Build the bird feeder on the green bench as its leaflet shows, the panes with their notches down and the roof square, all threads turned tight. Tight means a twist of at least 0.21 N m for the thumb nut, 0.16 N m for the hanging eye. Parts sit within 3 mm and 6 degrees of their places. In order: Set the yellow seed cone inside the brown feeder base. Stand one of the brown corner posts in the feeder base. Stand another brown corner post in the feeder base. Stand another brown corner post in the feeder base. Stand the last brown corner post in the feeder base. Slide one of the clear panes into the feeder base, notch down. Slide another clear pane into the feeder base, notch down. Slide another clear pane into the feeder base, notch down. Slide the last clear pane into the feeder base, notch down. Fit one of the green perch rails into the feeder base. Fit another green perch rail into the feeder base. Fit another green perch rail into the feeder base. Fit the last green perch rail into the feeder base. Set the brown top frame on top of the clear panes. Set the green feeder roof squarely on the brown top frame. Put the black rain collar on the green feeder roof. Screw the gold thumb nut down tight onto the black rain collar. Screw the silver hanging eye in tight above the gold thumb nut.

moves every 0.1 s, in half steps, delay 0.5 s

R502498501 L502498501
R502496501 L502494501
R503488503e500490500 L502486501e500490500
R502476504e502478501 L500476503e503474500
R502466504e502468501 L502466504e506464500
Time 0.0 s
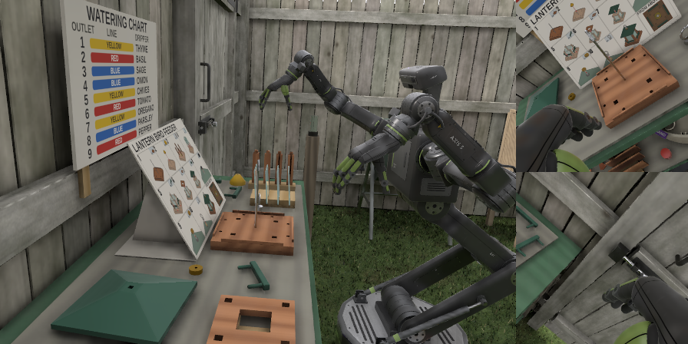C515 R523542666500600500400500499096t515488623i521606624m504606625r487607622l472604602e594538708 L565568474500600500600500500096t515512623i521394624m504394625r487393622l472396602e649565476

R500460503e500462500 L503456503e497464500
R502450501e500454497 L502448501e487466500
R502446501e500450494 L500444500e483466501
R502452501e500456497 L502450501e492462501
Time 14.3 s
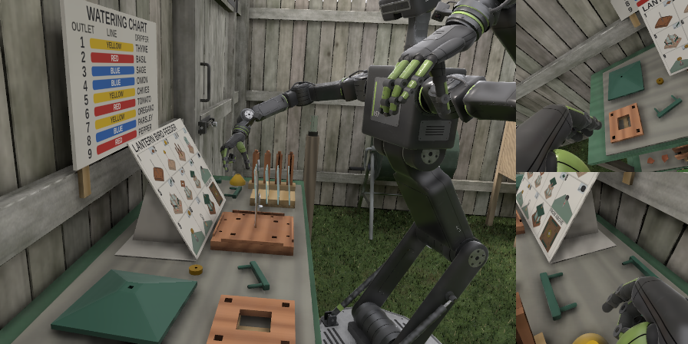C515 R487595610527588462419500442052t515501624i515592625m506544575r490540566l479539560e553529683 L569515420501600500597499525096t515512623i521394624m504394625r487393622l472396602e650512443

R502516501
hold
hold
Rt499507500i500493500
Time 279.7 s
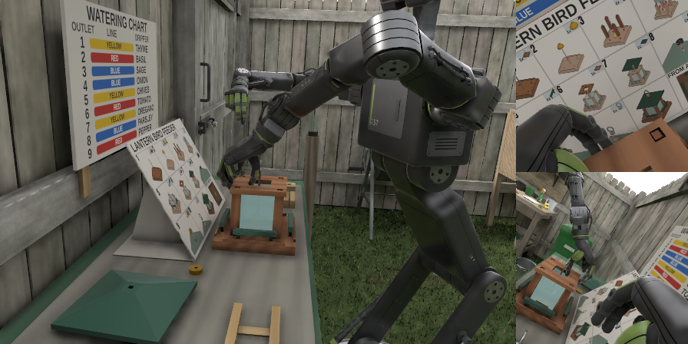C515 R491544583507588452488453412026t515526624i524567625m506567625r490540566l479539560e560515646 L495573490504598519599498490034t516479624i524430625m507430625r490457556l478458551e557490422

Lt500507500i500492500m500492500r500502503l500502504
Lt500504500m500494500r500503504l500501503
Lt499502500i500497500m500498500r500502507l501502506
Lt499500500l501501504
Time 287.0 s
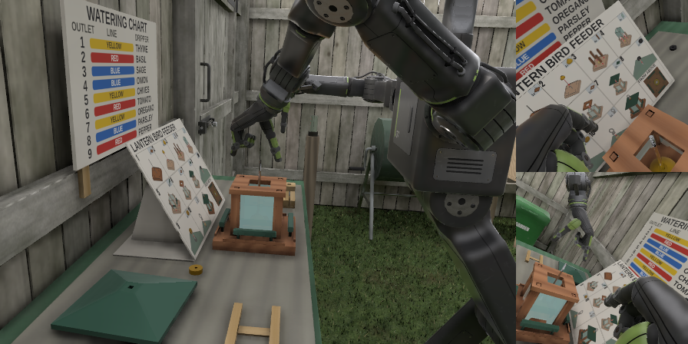C515 R520544566488587453455453424070t515488623i516601625m506544574r490540566l479539560e607515595 L503551477513598516588497452072t515512623i515395624m506456574r490460566l479461559e529473384

B492555449
B493548456
B494538465
L500498500 B495525476
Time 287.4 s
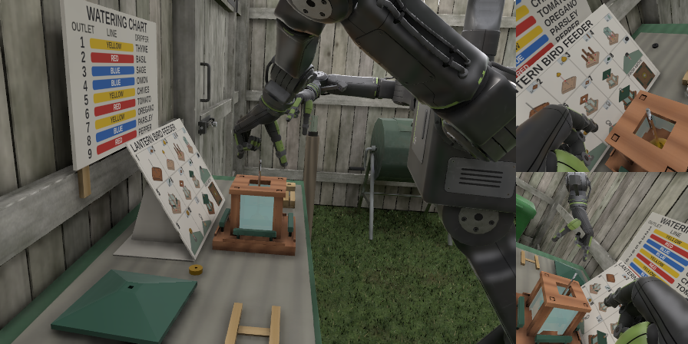C515 R539543550480588457444454432070t515488623i516601625m506544574r490540566l479539560e632515564 L507551465515598515578497438072t515512623i515395624m506456574r490460566l479461559e516473369

B497512488
hold
hold
hold
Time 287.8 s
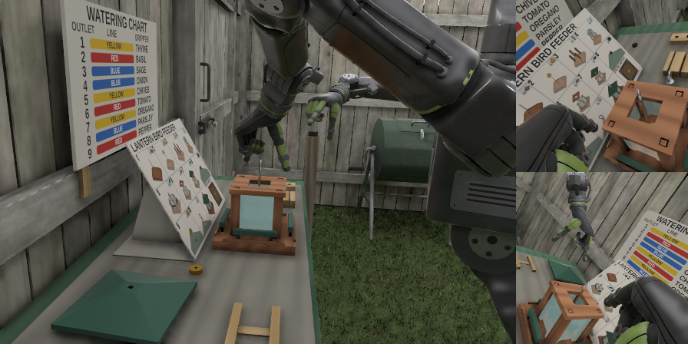C515 R552543537474588460434453441070t515488623i516601625m506544574r490540566l479539560e646515538 L509551457517598512568497427072t515512623i515395624m506456574r490460566l479461559e504473363

hold
hold
hold
hold
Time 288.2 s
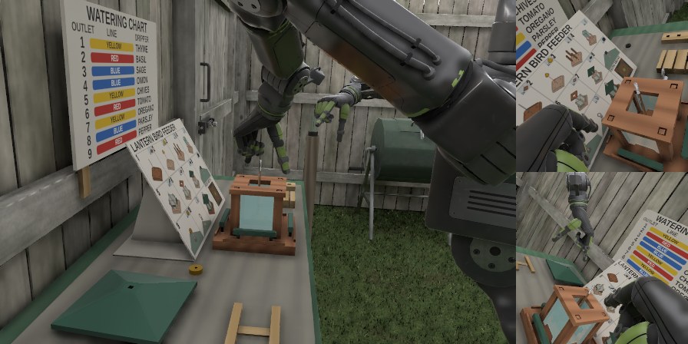C515 R555543534473588461432453443070t515488623i516602625m506544574r490540566l479539560e648515534 L509551455518598512566497425072t515512623i515395624m506456574r490460566l479461559e502473362

hold
hold
hold
hold
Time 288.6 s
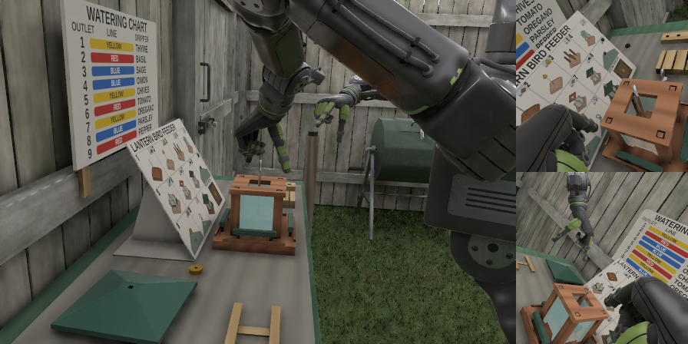C515 R555544535473588460432453443070t515488623i516602625m506544574r490540566l479539560e648515534 L509551456518598511566497425072t515512623i515395624m506456574r490460566l479461559e502473361

R501504496e500508500 L500506494e500508500
R501518496e500522500 L501518496e500522503
R503532497e499536502 L503534497e500536503
R501544498e499542502 L501544498e499544504
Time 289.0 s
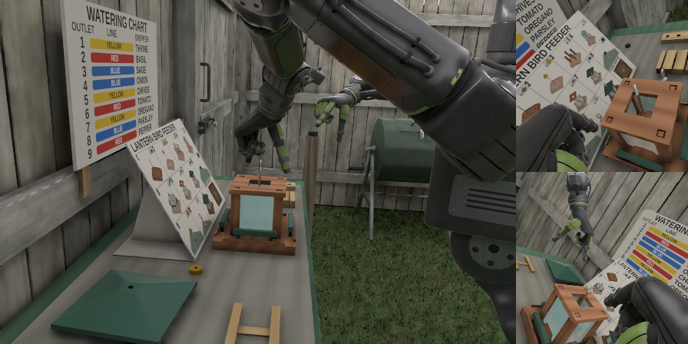C515 R555544535473588460432453443070t515488623i516602625m506544574r490540566l479539560e648515534 L509551456518598511566497425072t515512623i515395624m506456574r490460566l479461559e502473361

R501550498e499544502 L501552498e496550505
R500546497e499544502 L500548497e497548503
R500544497e500544500 L501544496e499546502
R501540496e500544500 L501540496e500542500
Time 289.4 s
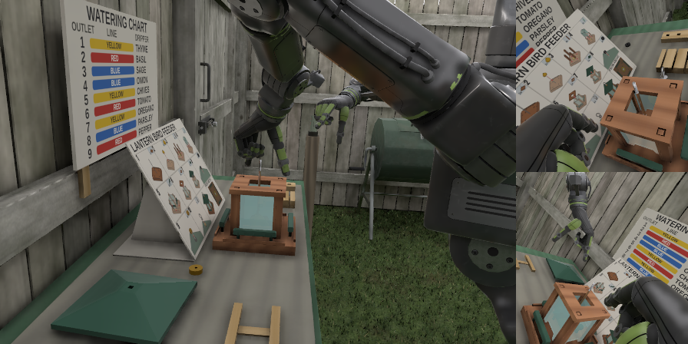C515 R555546534473588460432453443070t515488623i516602625m506544574r490540566l479539560e648517534 L509553456518598511566497425072t515512623i515395624m506456574r490460566l479461559e502475361

R501538496e500542500 L503540497e500542503
R503538497e500542500 L501540498e500542503
R501538498e499544502 L501540498e500542503
R500540497e499544502 L500540497e502542501
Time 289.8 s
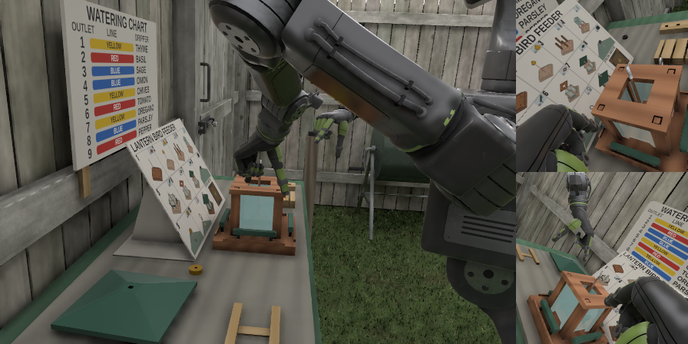C515 R555558535473588460432453443070t515488623i516602625m506544574r490540566l479539560e648529534 L509565456518598511566497425072t515512623i515395624m506456574r490460566l479461559e502488362

R500534497e499544502 L500534497e503540500
R500520497e500536500 L500522497e504530498
hold
hold
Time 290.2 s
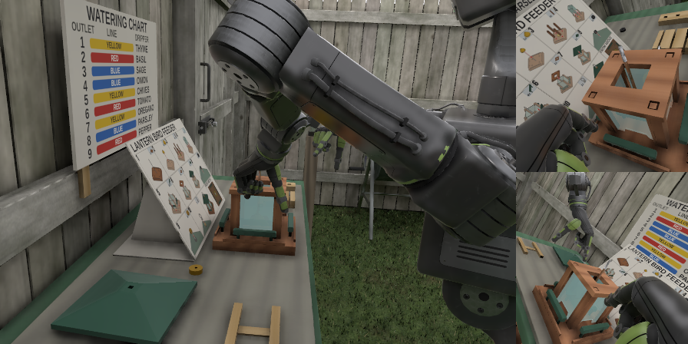C515 R555567534473588460432453443070t515488623i516602625m506544574r490540566l479539560e648538534 L509574456518598511566497425072t515512623i515395624m506456574r490460566l479461559e502497362

hold
hold
hold
hold
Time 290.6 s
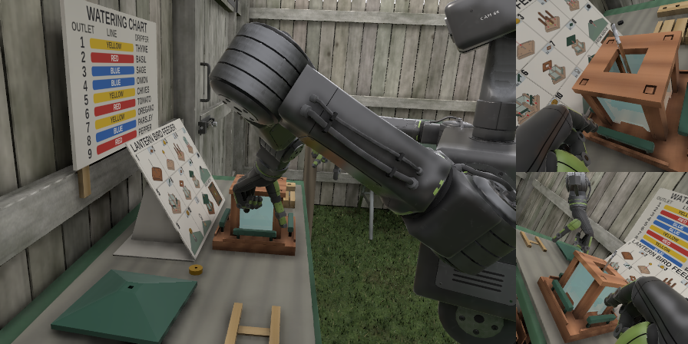C515 R555574534473588460432453443070t515488623i515602625m506544574r490540566l479539560e648545534 L509581456518598511566497425072t515512623i515395624m506456574r490460566l479461559e503503361

hold
hold
hold
hold
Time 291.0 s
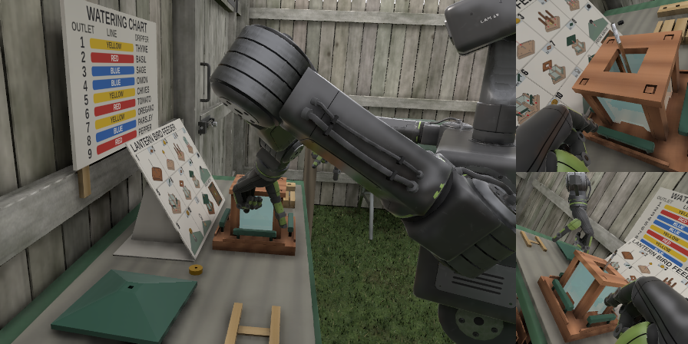C515 R555574534473588460432453443070t515488623i515602625m506544574r490540566l479539560e648545534 L509581456518598511566497425072t515512623i515395624m506456574r490460566l479461559e503503361

hold
R498466490501502498500t500514502i500492501 L478498474500494500500t500487502i500507502
R494436479500506497500t500517502i500488501 L454498449500488500500t500483502i500511502
R480428452501512493500t500515501 L438498427502484501500t500486501i500513501
R468438426502516491500t500511500i500496498 L429498420502482501500t500490500i500511500e495534415
R461458407501520490500t500511500i500494499 L423500417500480500500t500490499i500510499e498542412
R456482400501522490500t500511500i500490500 L423502417500480500500t500489500i500511500e502552416
R455494397502522488500t500503500i500488500 L425500419500480500500t500496500i500511500
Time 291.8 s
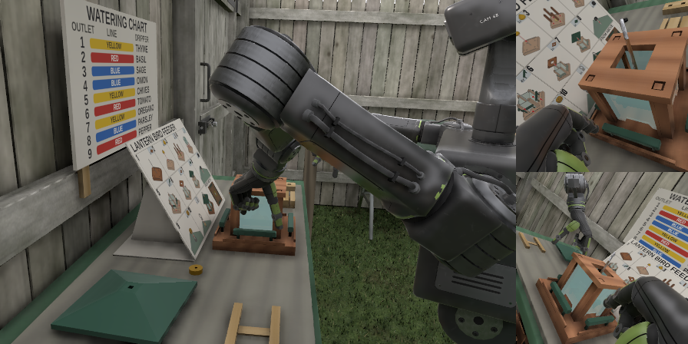C515 R555569534473588461431454444059t515495624i515596627m506544574r490540566l479539560e648545534 L506581453517598512568497427062t515505624i515399625m506456574r490460566l479461559e502503359

R455496397500522487500t500502500i500496500 L425498419500480500500t500497500i500505500
R454496396499522489500t500502500i500496500 L425498419500480503500t500498500i500503500e516544435
R453498398501522490500 L425500419500480503500
R447498401501522490500t500501499i500496499e420468514 L425500419500480500500i500504500
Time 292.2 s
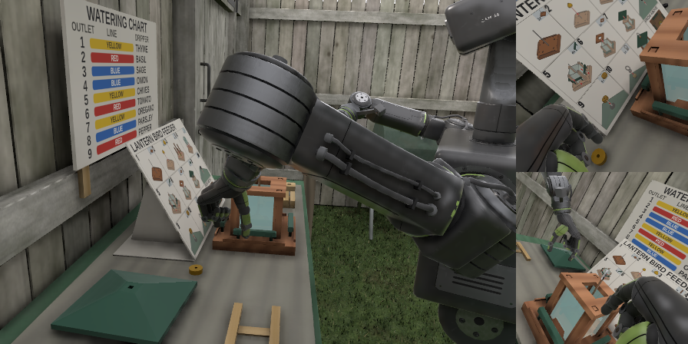C515 R547559517475590465421460453038t515512625i516586626m506544574r490540566l479539560e648543534 L490581436515598515578498437039t515489624i515415625m506456574r490460566l479461559e502510341

R441498406499520489500t500508499i500491499m500500498r500500498l500500499e402462512 L425500419500480500500t500492499i501511499m500500498r500500498l500500499
R431496414499518489500t500501500i499501500m500499500r500500499l501500500 L426498420500480503500t500496500i500504500m501500500r499500500l500501500
R426498420499518489500m500500501l500500501 L426500420500480503500t500501500i500497500m500500501r500500501l500500501
R420496425499518492500m500500501r500500501l500500501 L425502419500480500500r500500501l500500501
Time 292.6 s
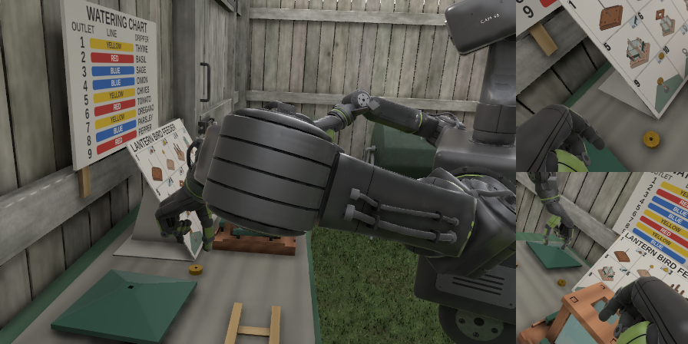C515 R537559496479593470411469466030t515516625i516577626m506544574r490540566l479539560e641542536 L473581419512598517586499450030t515485625i515423625m506456574r490460566l479461559e504520325

R414498431499516492500 L428508421500480500500
R413498435501516493500e383460456 L434528429500482503500
R415498437501516493500 L445552441500484503500
R415498437501516493500 L467558465500488503500
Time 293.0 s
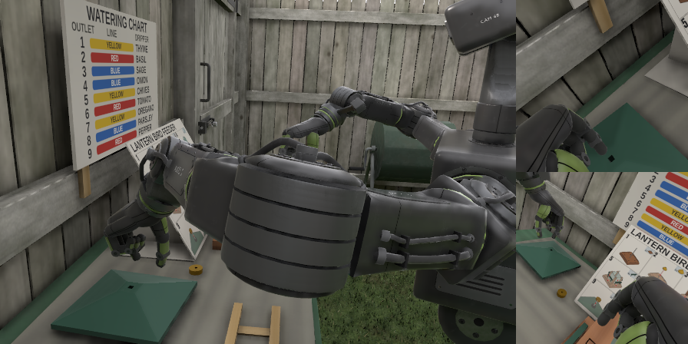C515 R523559477483595474405477479024t515520624i515574625m506543574r490540565l479539559e619535539 L456581402508598519593499463022t515480624i515429625m506457573r490460565l479461559e509526315

R414498438499514492500 L489552485499492502500
R412498440499514492500 L500530497
R414498438499516492500e411482413 L503508503
R414500438501516493500e419486406
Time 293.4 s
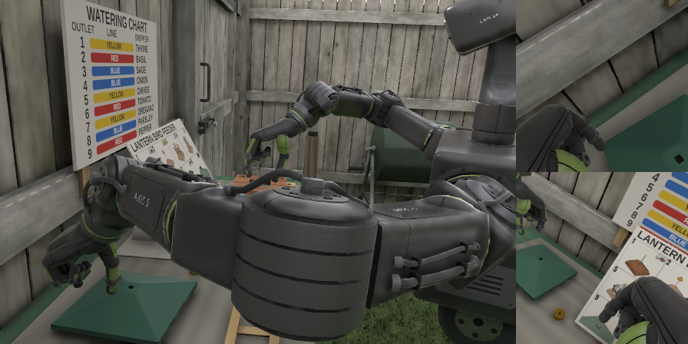C515 R505559462486596477402483491027t515518625i515576625m506543574r490540566l479539560e592526532 L440586386505598521597500477028t515483624i515424625m506456575r490460566l479461560e511531311

R415504439501516493500e424494400
R420524443501516493500e433510402
R428546452501514493500e444524408
R450576469500512494500e455550436
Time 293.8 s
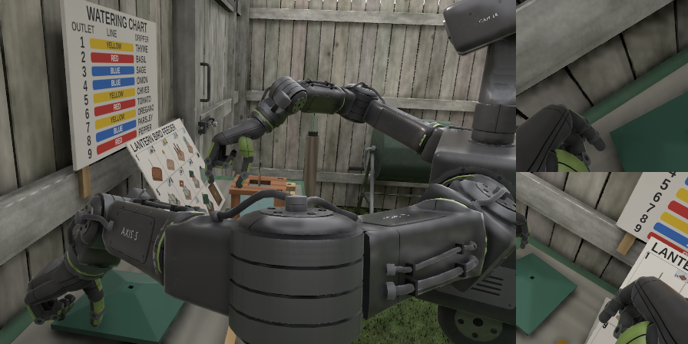C515 R485559447490597478400490501027t515518625i515576625m506543574r490540566l479539560e570522517 L437596382504598521598500481028t515483624i515424625m506456575r490460566l479461560e510534311

R472594484498508496500e470572470
R490606497500506497500e481584492
R500602503500506500500e485576496
R503588503500504500500e493558496
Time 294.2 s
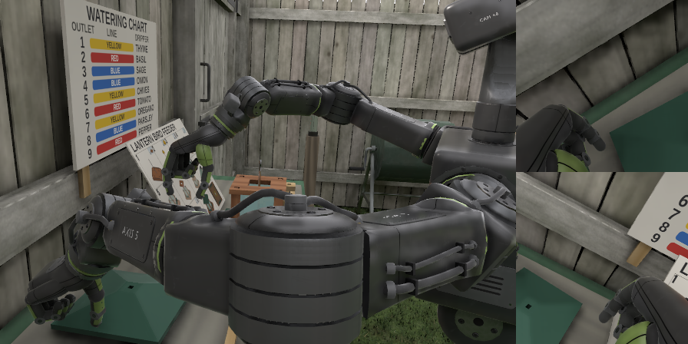C515 R465564433495598480401497513027t515518625i515576625m506543574r490540566l479539560e550522491 L437596382504598520598500481028t515483624i515424625m506456575r490460566l479461560e510534311

R503564503e494552498
R502532501 Le501498498
R503508503
hold
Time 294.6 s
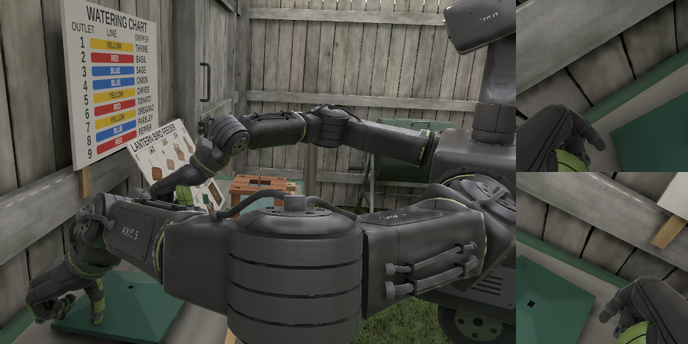C515 R461583430496598480402500517027t515518625i515576625m506543574r490540566l479539560e546534488 L437595383504598521598500481028t515483624i515424625m506456575r490460566l479461560e510534311

hold
hold
hold
R503500503
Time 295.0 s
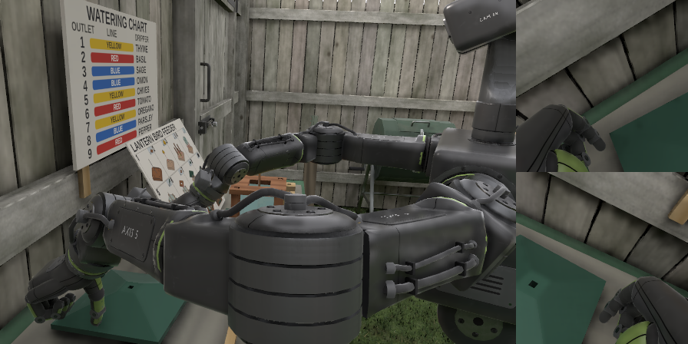C515 R461595430496598480402500519027t515518625i515576625m506543574r490540566l479539560e545545488 L437596383504598520598500481028t515483624i515424625m506456575r490460566l479461560e510534311

R503500505 L503498503
hold
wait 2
R507510498500502500500 L504510501500502500500
R510524498 L507522501
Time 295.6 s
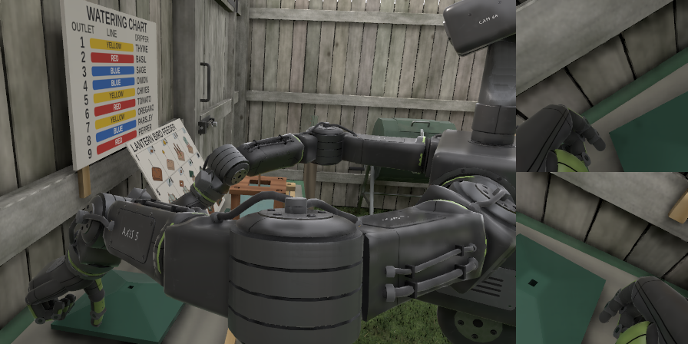C515 R461595431496598480402500519027t515518625i515576625m506543574r490540566l479539560e545545488 L437595383504598521598500481028t515483624i515424625m506456575r490460566l479461560e510534311

R507534498 L506532500e498518499
R503534500e501534496 L503534500e496518502
R503530500e500536494 L503530500e495512503
R503522500 L503520503e492510506
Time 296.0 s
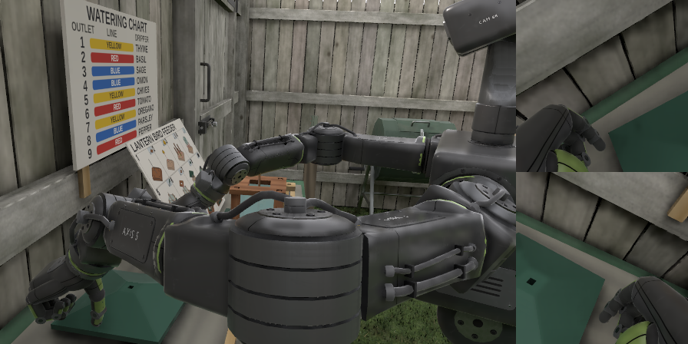C515 R461595431496598480402500519027t515518625i515576625m506543574r490540566l479539560e545545488 L437596383504598521598500481028t515483624i515424625m506456575r490460566l479461560e510534311

R503512500 L505512504
R503504497 L502504504
R502502494 L504500508
R501498493 L505498509
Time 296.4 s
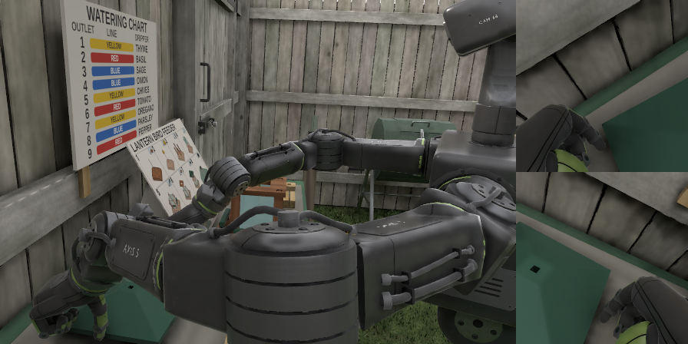C515 R462603430496598480402500519027t515518625i515576625m506543574r490540566l479539560e546552488 L437603383505598521598500480028t515483624i515424625m506456575r490460566l479461560e509538312

R501498493 L505498509t501499500
R501498493 L504498508
R502496494 L504494508
R501488496497500500500i501500500 L503488505
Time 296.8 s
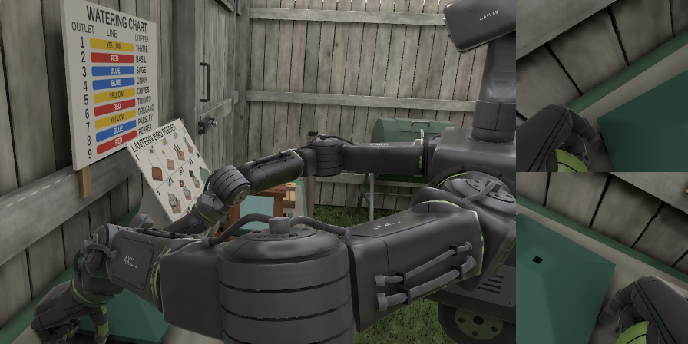C515 R462605430496598480402500519027t515518624i515576625m506543574r490540566l479539560e546553488 L437606383504598521598500480028t515483624i515424625m506456575r490460566l479461560e509538312

R503470497487500503500t503500500 L502470504511500499500
R503450500479500506500 L503452503521500497500t503500500
R504442501476498506500 L504442501525500495500i500501500
R504442501474498507500t504501500 L504440501527502496500t504501500
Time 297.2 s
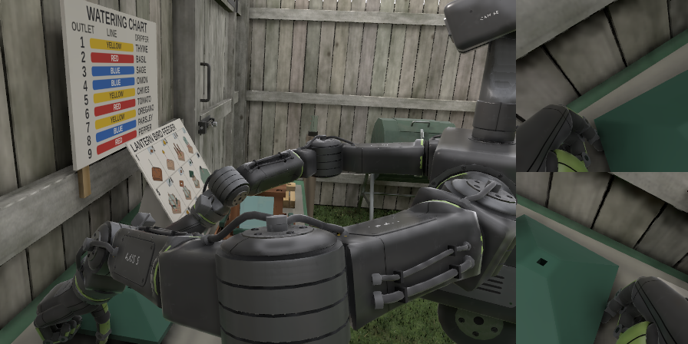C515 R462605429496598481402500520028t513517624i514576625m506543574r490540566l479539560e545553486 L438606384505598520598500481028t514483624i515424625m506456575r490460566l479461560e508538313

R503442503474500507500 L504442501527502496500
R502444501474500507500e509490523 L503444500527500496500t505501500
R503444500474498507500e509484523 L502444501527500496500t505501501
R504444501472500505500e509496521 L503444500527500496500i501502500
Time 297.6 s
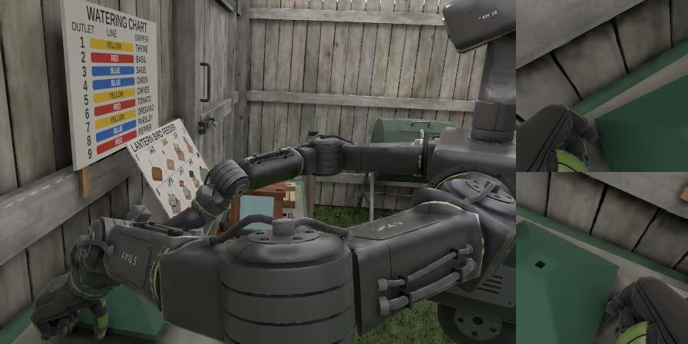C515 R462599429494596471402500520028t514517624i515576625m506543574r490540566l479539560e547552491 L438600385507595529598499481027t513482624i515423625m506456575r490460566l479461560e511538309

R504444501472500505500e510502519 L504442501527500496500t505502501
R503444500474500507500i501501500e508502515 L504442501527500496500t505502500
R502444501474500507500e507508511 L503444503527500496500
R504444501475500505500t503501500e507506511 L503444500527500496500t504501500
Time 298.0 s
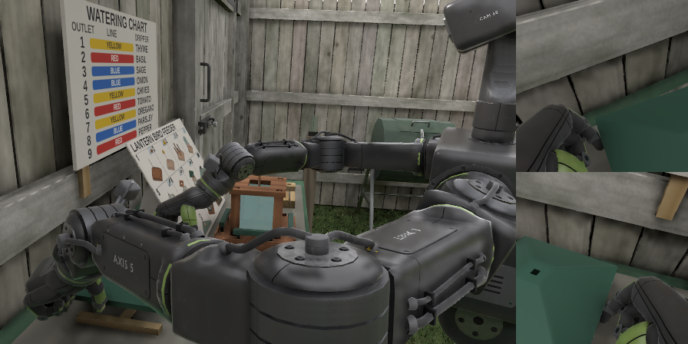C515 R462589429491589456402500520028t515517624i515576625m506543574r490540566l479539560e549551496 L438590384510589544598499480027t513482624i514423625m506456575r490460566l479461560e514539306

R504446501475498505500 L503446500525500495500
R503446500474498507500t501501500 L504446501525500495500
R502446501474500507500t500501500 L503446503527500496500t502500500
R503448500475500505500 L503448503525500495500t501500500
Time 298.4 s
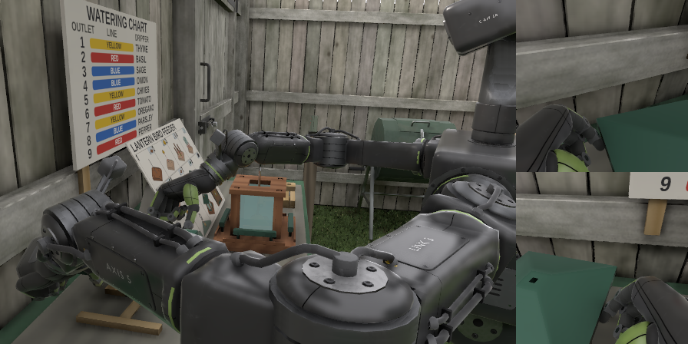C515 R462577429487578438402500520028t516517624i515576625m506543574r490540566l479539560e553551502 L438577385513577562598500480028t516483625i515424625m506456575r490460566l479461560e518540303

R504448498485500503500t499500500 L503448503515500497500
R504446498 L505446504t500499500
R503444497t499499500i500500501 L505444504t499500500e494480508
R503448497t499499500 L505448504
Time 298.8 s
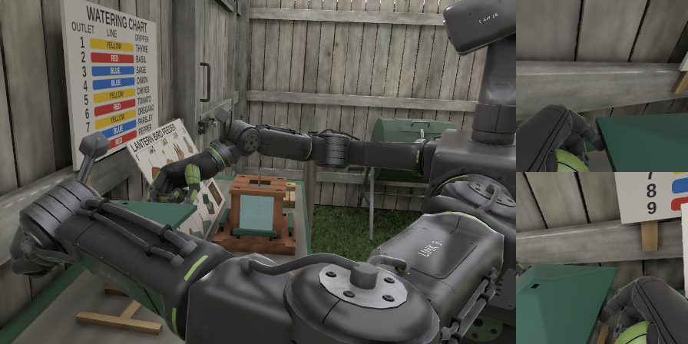C515 R461565428485564425402500519027t517518624i515576625m506543574r490540566l479539560e554553505 L438566385515563576598499480028t517483625i515424625m506456575r490460566l479461560e519541301

R503466500 L505466504
L505488504
Ri500500499 Lt500499500
hold
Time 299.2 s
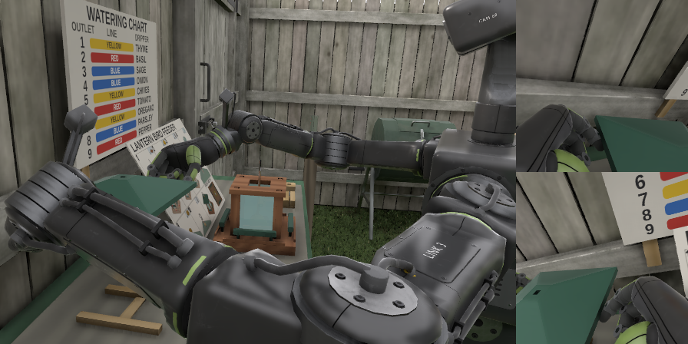C515 R461556428484557419402500520027t516518624i515577625m506543574r490540566l479539560e554552505 L438556385516556581598500480028t517483624i515424625m506456575r490460566l479461560e519541301

R504498498 L504496501i499500500
R504494495499502502500 L504494501
R507492498499504502500 L506492505t501500500
R521492515502506501500e511492517 L522492524
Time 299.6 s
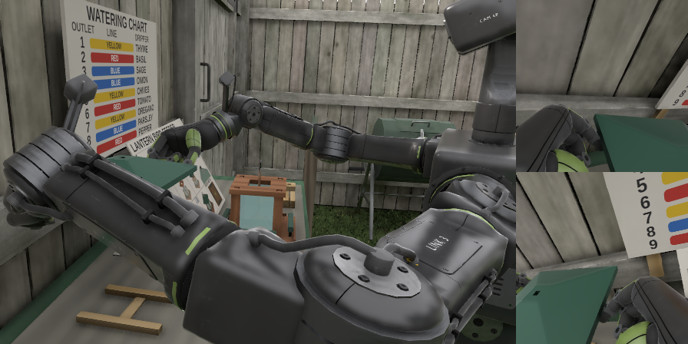C515 R461549427484557419402500520028t515517624i515577626m506543574r490540566l479539560e553548504 L438549386516556581598500481028t515483624i515424625m506456575r490460566l479461560e519538302

R539494535502506501500e526494537 L540494546502500501500t501501500
R550494550502502501500e540496552 L551494558i501500500
R553496558502500501500e543504552 L554498561502500501500e501510498
R551494561 L551496561e499496502
